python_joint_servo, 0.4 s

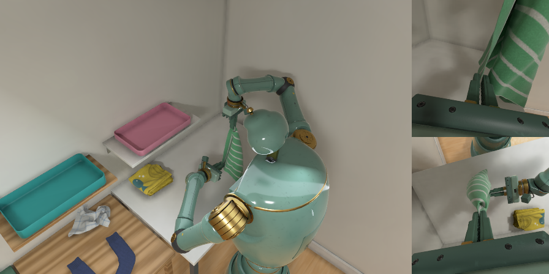R joints 116 47 -79 119 164 -133 -55, 372 -192 1175, -1 0 -100, 0 100 0, 3. L joints 37 14 -58 98 93 -46 -38, 390 -147 931, 1 -96 -26, -100 -1 0, 6. Torso joints 336. Base. Camera -258 732 2106, 48 -56 -67, -75 -66 1
right.servo_j([2.030, 0.827, -1.381, 2.076, 2.857, -2.320, -0.953])
right.gripper.move(0.003)
left.servo_j([0.640, 0.248, -1.016, 1.705, 1.632, -0.797, -0.665])
left.gripper.move(0.006)
torso.move(0.336)
base.move(0.000, 0.000, 0.000)

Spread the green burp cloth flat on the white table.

right.gripper.move(0.000)
left.servo_j([0.641, 0.241, -1.018, 1.697, 1.629, -0.795, -0.666])
left.gripper.move(0.000)
